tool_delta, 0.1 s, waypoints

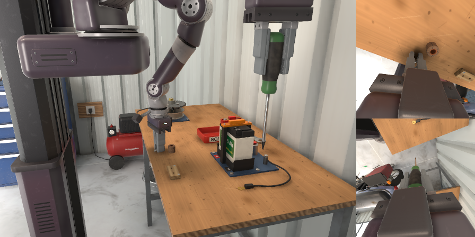R 162 50 442, 0 100 0, 100 0 9, 30. L -72 382 835, -1 100 1, 49 1 -87, 10. Base. Camera 395, 0 31 95, 100 1 0

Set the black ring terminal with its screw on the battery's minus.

R500500500499500501470 L500499485500500500499 B500499500
